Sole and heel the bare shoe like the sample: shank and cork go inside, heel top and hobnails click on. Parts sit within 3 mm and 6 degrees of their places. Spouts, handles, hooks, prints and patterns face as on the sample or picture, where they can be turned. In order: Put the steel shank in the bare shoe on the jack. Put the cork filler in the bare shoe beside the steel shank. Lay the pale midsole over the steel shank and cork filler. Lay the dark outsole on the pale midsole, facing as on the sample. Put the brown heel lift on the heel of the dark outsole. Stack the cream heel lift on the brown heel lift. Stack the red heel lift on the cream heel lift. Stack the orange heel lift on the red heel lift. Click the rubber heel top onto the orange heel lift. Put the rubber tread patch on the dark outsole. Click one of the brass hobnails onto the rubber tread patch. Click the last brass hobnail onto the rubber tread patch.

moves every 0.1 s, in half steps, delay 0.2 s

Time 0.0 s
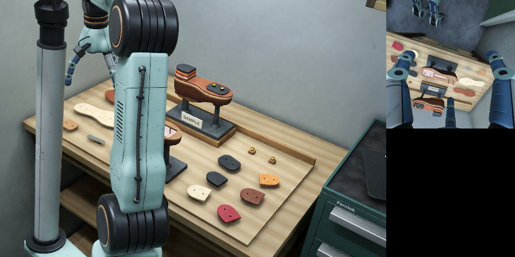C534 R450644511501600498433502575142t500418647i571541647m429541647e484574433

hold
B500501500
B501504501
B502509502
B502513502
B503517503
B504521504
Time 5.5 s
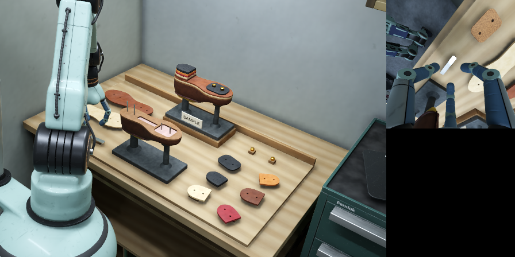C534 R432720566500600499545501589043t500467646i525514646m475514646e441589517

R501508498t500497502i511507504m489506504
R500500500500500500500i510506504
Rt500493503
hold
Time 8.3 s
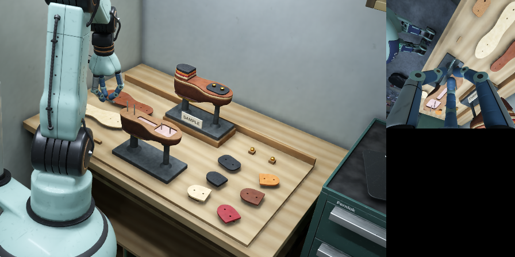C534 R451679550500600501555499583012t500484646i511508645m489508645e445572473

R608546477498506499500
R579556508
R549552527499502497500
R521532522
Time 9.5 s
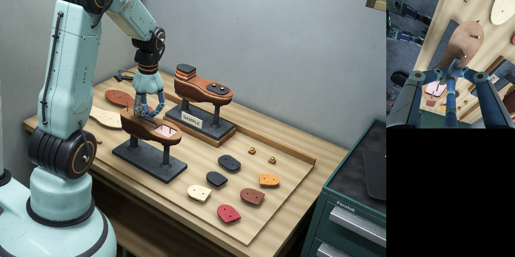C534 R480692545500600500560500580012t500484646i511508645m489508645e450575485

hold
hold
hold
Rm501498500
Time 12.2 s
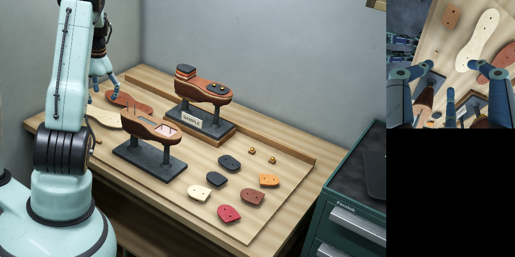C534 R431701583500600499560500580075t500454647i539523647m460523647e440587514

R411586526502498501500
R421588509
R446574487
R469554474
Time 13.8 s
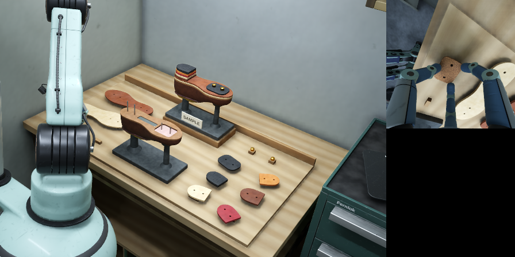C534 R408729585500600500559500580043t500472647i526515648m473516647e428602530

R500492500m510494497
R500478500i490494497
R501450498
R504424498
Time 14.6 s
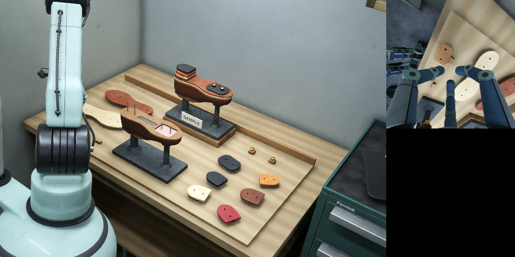C534 R411707583500600501559500581024t500478644i517509644m483510644e432590518

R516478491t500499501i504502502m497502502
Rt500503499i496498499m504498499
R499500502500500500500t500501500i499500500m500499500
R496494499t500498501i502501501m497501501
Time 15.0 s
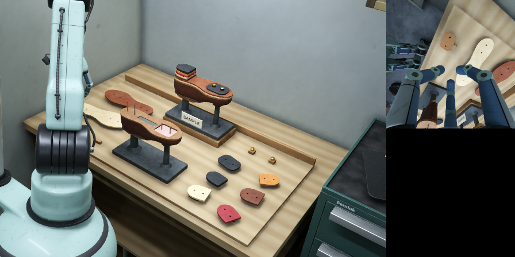C534 R416698581500600500560500580026t500478646i518510646m481511646e435586512

R491484499t500487501i512507501m488507501
R480506498506500495500t500478501i520512501m481512501
R463548497515498489500t500479500i520512500m481511500
R456584497524498480500t500486499
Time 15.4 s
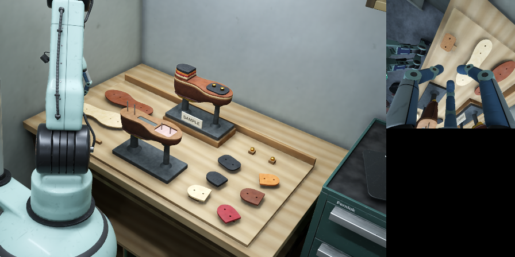C534 R414697580502600502560497580046t500468647i526515647m473515647e434585511

R457604495531498476500i507504499
R463602494529496479500
R476584496521496488500
R489556498512498494500
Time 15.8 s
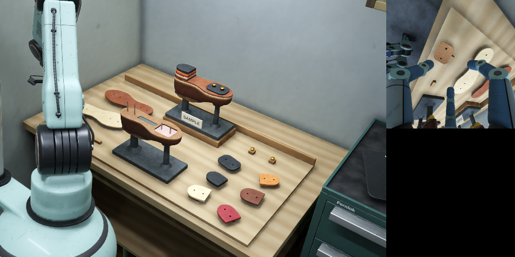C534 R405718580517596521556473578075t500454646i539523647m460523647e423591518

R497524498
R501506498503500499500
hold
hold
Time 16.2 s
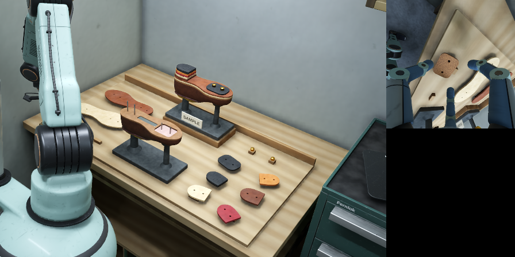C534 R404725580520594527555467577076t500454646i540523647m460523647e419595522

hold
R502508501t500505500i496497500m505498500
R502516501
R502520501t500505500i496497500m505498500
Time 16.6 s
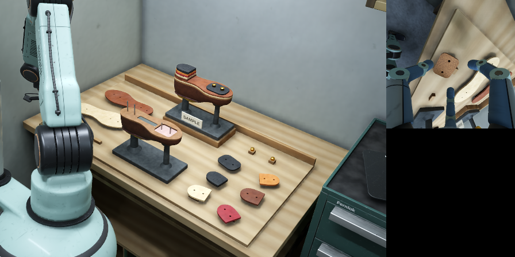C534 R404726580520594527554466577074t500455646i539523647m461523647e419595522

R503518499t500505500i496498500m504497500
R501512498502500501500t500505500i496498500m504497500
Ri495497499m505497499
Rt500513497i483490495m517490495
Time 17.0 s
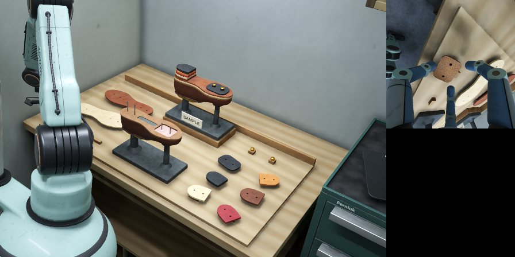C534 R405729580520594527555466577063t500460647i535520647m466520647e419597524

Rt500521493i473484489m527484488
Rt500504501i498499501m503499501
Rt500506503i497499504m499500504
Rt500502504i505503506m494504506
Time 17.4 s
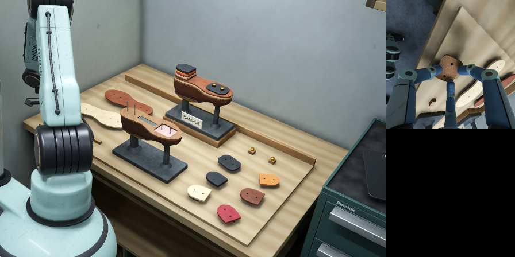C534 R405729580520594527555466577021t500478643i515508641m486508640e419597524

Rt500502501m500500502
Rt500501500
Rt500503499i496497499m504497499
Rt500507498i491495497m508495497
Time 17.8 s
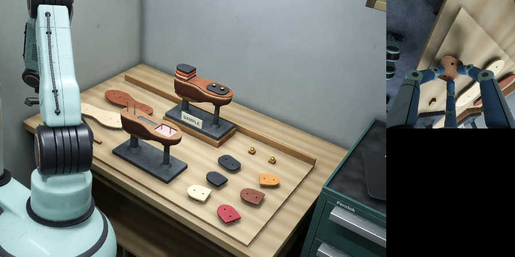C534 R405729580520594528555466577028t500478646i520511646m480511646e419597524

Rm507496497
Rt500505498m506497497
Rt500496502i505503503m496502503
R500498500i506503503
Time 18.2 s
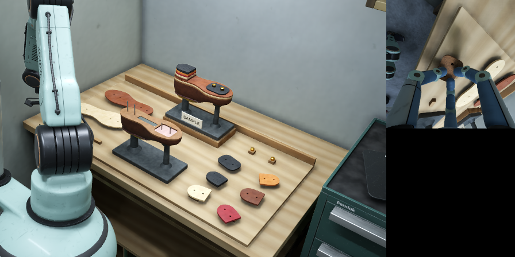C534 R405729580520594527555466577012t500484644i512507644m488507643e419597524

R500490500m495503503
R500490500i504502501m497502501
Ri501501500m499501500
hold
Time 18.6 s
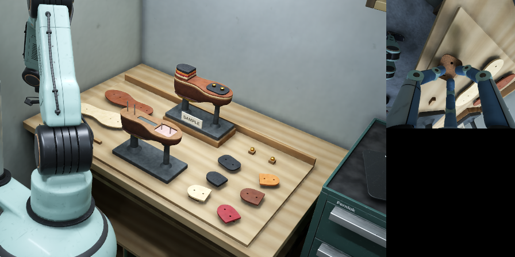C534 R405728580520594527555466577023t500480647i517510647m483510647e419596523

Rt500498500i502501500m498501500
Rt500486500i512507500m488507500
Rt500476500i521512500m479512500
hold
Rm488507500
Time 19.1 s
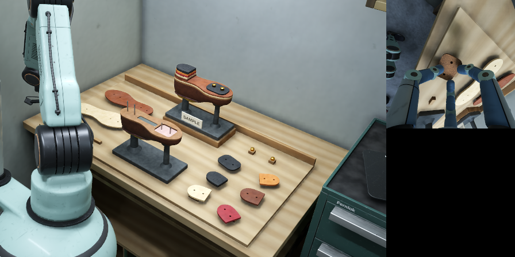C534 R405728580520594527555466577046t500467647i527515647m473515647e419596523

hold
hold
hold
R500486500
R500472500
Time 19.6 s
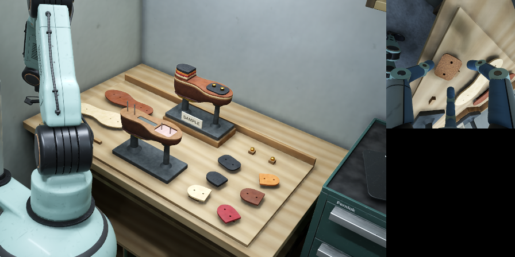C534 R405728580520594527555466577073t500455647i539522647m462522647e419596523

R500478500
hold
R500500500
hold
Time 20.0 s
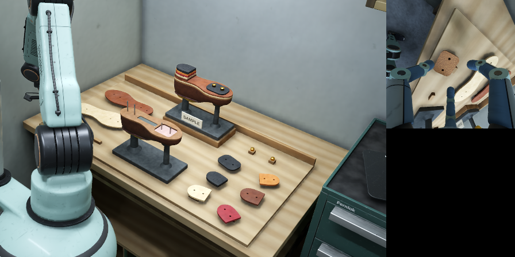C534 R405724580520594527555466577073t500455647i539522647m462522647e420594521

R500496500t500499500i501501500m499501500
R498482499498492499500
R498470499495482497500
R498474499492478497500
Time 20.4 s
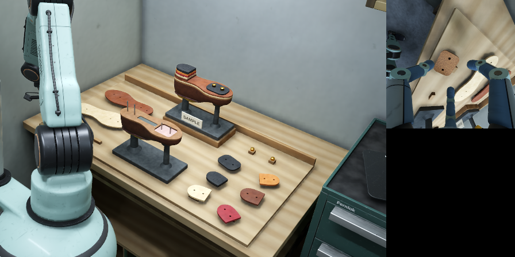C534 R405723580520594527554466577073t500455647i539523647m461522647e421593520

R497486498492478497500
R497496498493480495500
R497500498493482495500
R497504498495476494500
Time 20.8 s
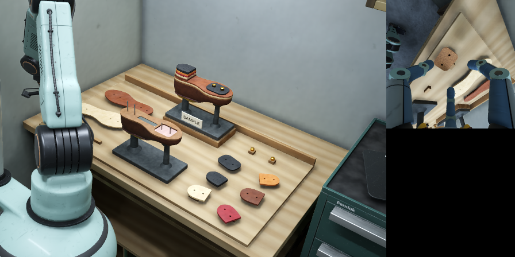C534 R404719579517595526540469586075t500455647i539523647m461523647e422591518

R498508496493466493500
R496512495489450488500
R495516497488438482500
R495520497488432479500
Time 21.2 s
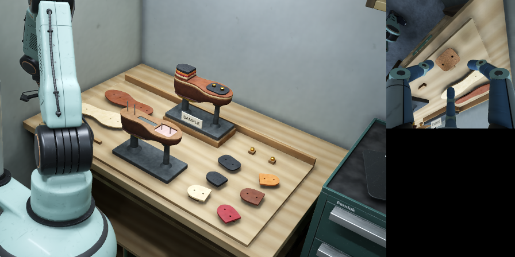C534 R403720578517595525518472594075t500455647i539523647m461523647e421592519

R497520498490432479500
R498522499495446482500
R498520499498466489500
R498512499499482494500
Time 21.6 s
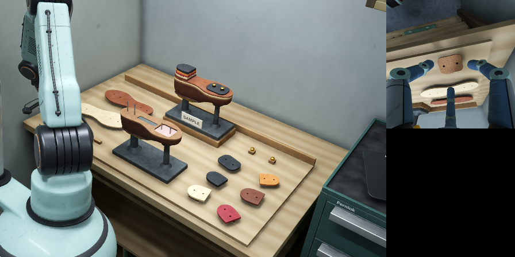C534 R403724578519595526467481592075t500455647i539523647m461523647e419594521

hold
hold
hold
R500510500t500505500i496497500m504497500
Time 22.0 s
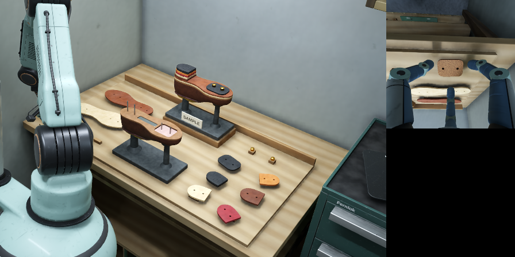C534 R402726578520594528455483588075t500455647i539523647m461523647e418595522

R500522500
R500522500t500505500i496497500m504497500
R500516500t500505500i496498500m504497500
R498514499t500502500i499499500m502499500
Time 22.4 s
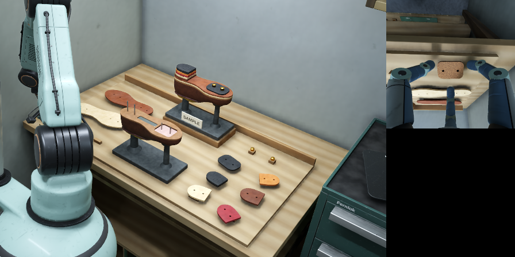C534 R402729578520594528456483588067t500459647i537521647m464521647e417597524

R498510499t500509498i489494498m511494498
R500510500t500516495i481488494m520489493
Rt500517495i480487493m520489492
Rt500507498i490494497m510494497
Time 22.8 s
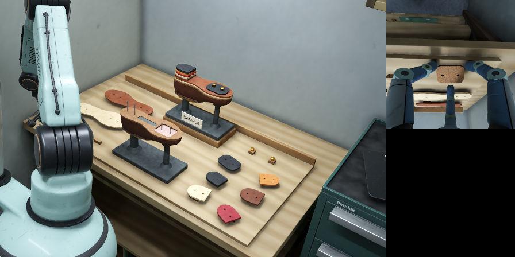C534 R402731577520594528456483588053t500465646i530518646m470517646e417598525

Rt500500502i499500501m502499501
Rt500497502i502501502m499501502
R502506501t500501501i498499500m503499500
R502504501t500503499i494497498m507496498
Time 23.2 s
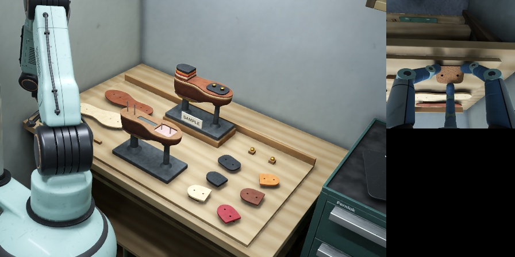C534 R402731578520594528456483588044t500470645i526515645m473515645e417598524

Rt500505499i492495498m509495498
hold
Rm508495498
hold
hold
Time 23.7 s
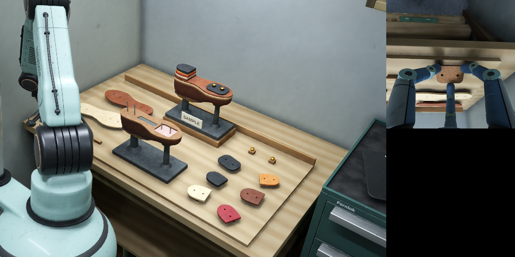C534 R402731578520594528456483588044t500471645i526515646m474515646e417598524

R502498501
R502488501
R500476500
R500462500
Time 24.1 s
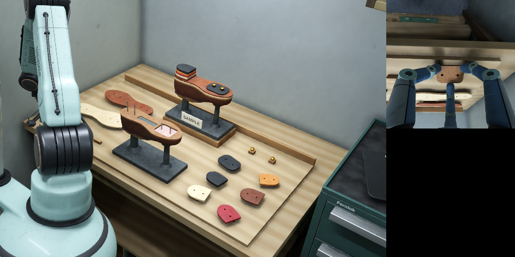C534 R402730578520594528456483588044t500470646i527514646m474515646e417597524

R508434498497500501500
R518410495496500502500
R532398488495500504500
R549394482492500504500
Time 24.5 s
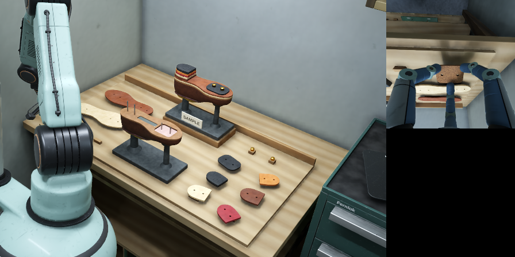C534 R403719577519594527456484588044t500470646i527514646m474515646e422589515

R565400477489502505500
R575412472489502505500
R588424468491500506500
R595434464491500506500
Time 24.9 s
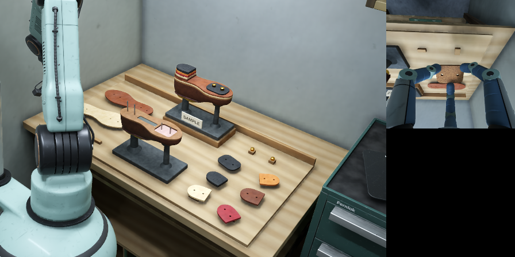C534 R415697573515596522457487589044t500470646i527514646m474515646e435578499

R602444461489502505500
R605452461489502505500
R609462461489500505500
R610470460489500505500
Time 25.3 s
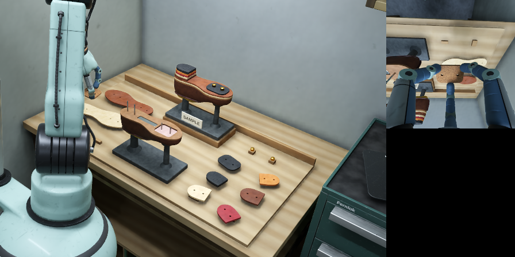C534 R436683565510598516457490590044t500470646i527514646m474515646e443573482

R614478457488502506500
R614486457489502505500
R617494457491502503500
R617500457491500503500
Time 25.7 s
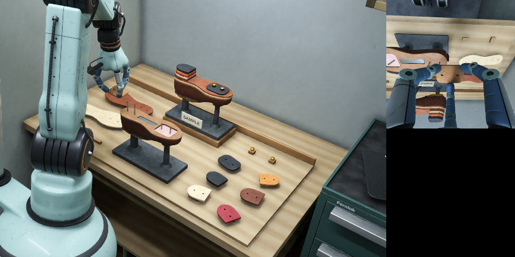C534 R459677556504600509458494590044t500470646i527514646m474515646e445572476

R614512457491500503500
R609522458492502502500
R583534467494502501500
R554538479496500499500
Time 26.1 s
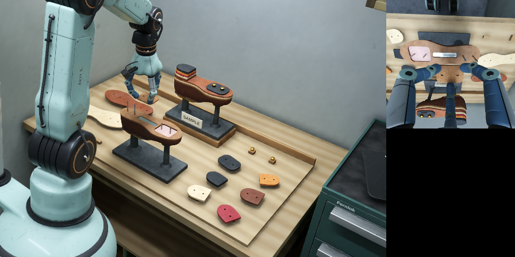C534 R484678547500600503458497591044t500470646i527514646m474515646e448573479

R526526491
R509510497498500499500
hold
R500500500
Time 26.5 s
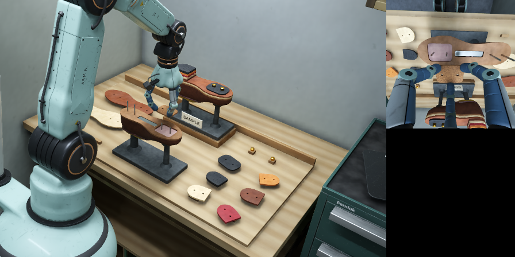C534 R493683543500600501458499591044t500470646i527514646m474515646e452574483

R498500496
R498500474500502500500
R498502450
R498510447499502502500
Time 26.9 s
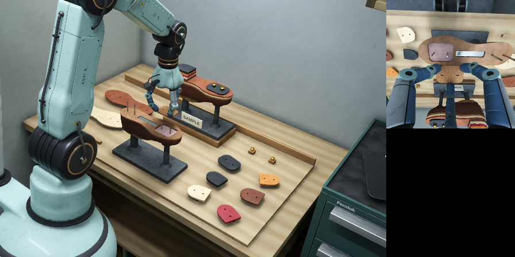C534 R493684542500600501458499591044t500470646i527514646m474515646e451574481

R498516460499502502500
R500518478
R500518493
R498520499
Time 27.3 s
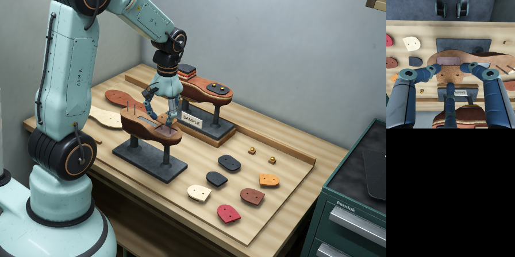C534 R493686533499600501460499591044t500470646i527514646m474515646e449573478

R500520500
R500526500
R500528500
R500518500
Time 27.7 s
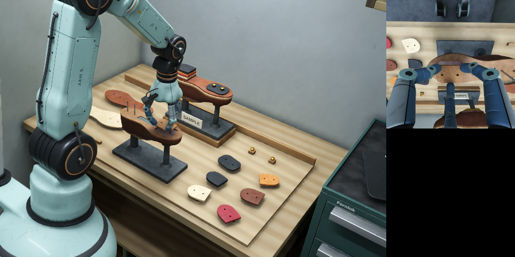C534 R493690532499600501459499591044t500470646i527514646m474515646e451574480

hold
hold
hold
Rt500502500i496498499m504498499
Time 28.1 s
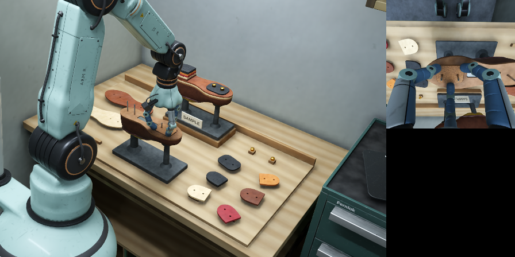C534 R493693532499600501459499591044t500470646i527514646m474515646e452574481

Rt500485503i510507502m489506502
Rt500469502i527517502m472516502
Rt500462500i533520500m466520500
Ri527516498m473516498
Ri515509497m484509497
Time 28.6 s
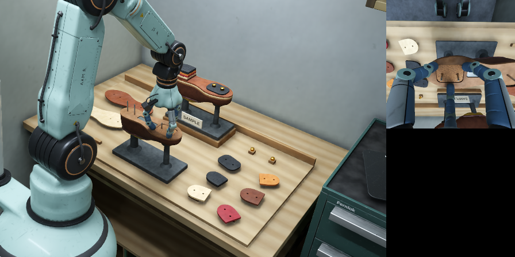C534 R493693532499600501459499591079t500450649i541524649m459523648e452574481

Ri505503499m495503499
hold
hold
hold
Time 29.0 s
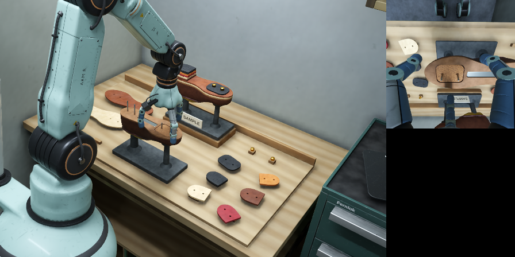C534 R493693532499600501460499591124t500431647i561535646m439535646e452574481

Rm501500500
hold
R494486505
R487462515
R471448536
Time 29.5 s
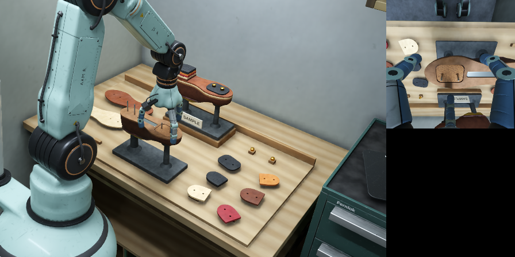C534 R493693532499600501460499591123t500430647i560535647m440535646e451574481

R448446564500498500500
R432454584
R425466594500498500500
R422478595500496500500
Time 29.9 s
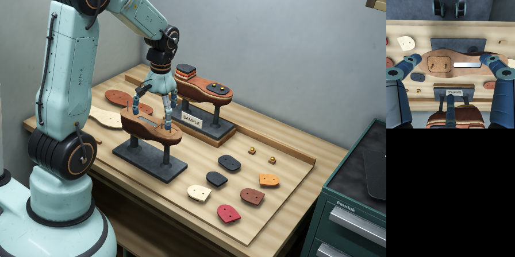C534 R485682542500600500459500591123t500430647i560535647m440535646e448573479

R421486596
R420496598502496501500
R423506598
R424520596501496503500
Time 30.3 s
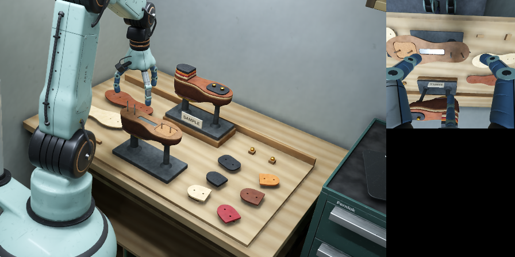C534 R467677563501600500457501590123t500430647i560535647m440535646e448576490

R424534593501496503500
R428554587502496501500
R438576576502496501500
R455598559502496501500
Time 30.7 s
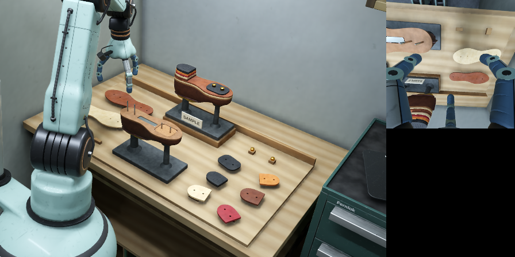C534 R451682583500600499454501589123t500430647i560535647m440535646e446584508

R472614537502496501500
R486622517
R495626504503496499500
R500612500
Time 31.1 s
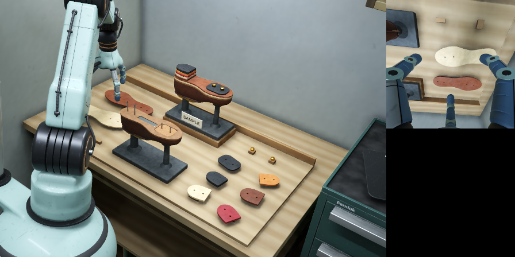C534 R442704594500600499452501588123t500430647i560535647m440535646e444595524

R501588498
R501556498502500501500
R501524498
hold
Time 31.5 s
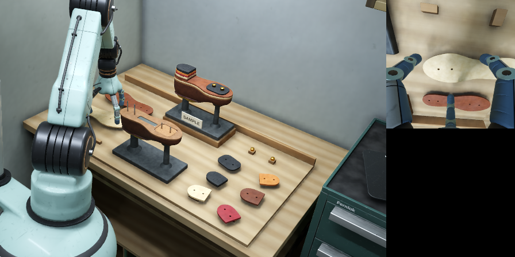C534 R442726594500600500450501587123t500430647i560535647m440535646e444604532

hold
hold
R500516500t500512500i490494500m511493500
R500528500
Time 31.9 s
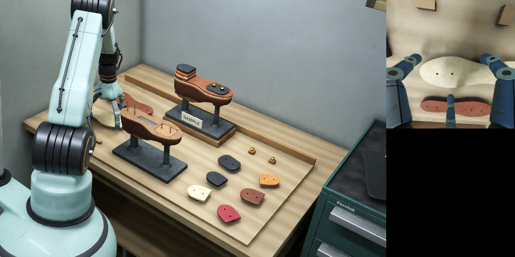C534 R442727594500600500451500587123t500430647i560535647m440535646e444604532

R500522500t500510500i490494500m511493500
Rt500505500i496497500m505497500
Rt500495500i499499500m502499500
Rt500496501i495497501m506497501
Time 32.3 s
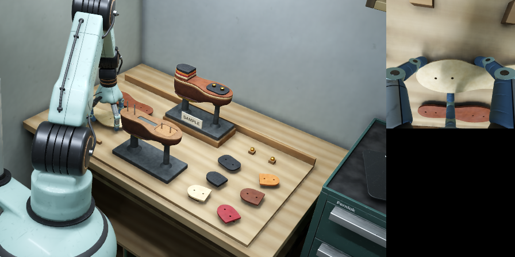C534 R442731594500600500451500587100t500441647i551529647m450529646e444606534

Rt500500501i490495500m511494500
R500498500t500505501i488494500m512493500
R502486501
R506468502m512495500
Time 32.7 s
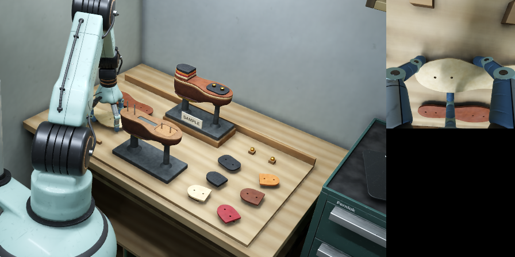C534 R442731594500600500451500587099t500438648i550527647m451527647e444606534

R522442500500502500500
R541422494
R557412481500504500500
R568410469500506500500i489497500
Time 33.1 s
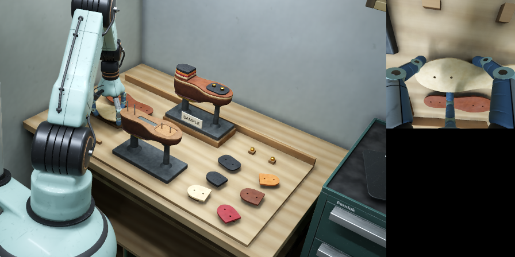C534 R446720594500600500451500587099t500439648i550526647m452526647e446600529

R572414460500506500500
R573418453498504499500
R571422447498506499500
R573424441500506500500
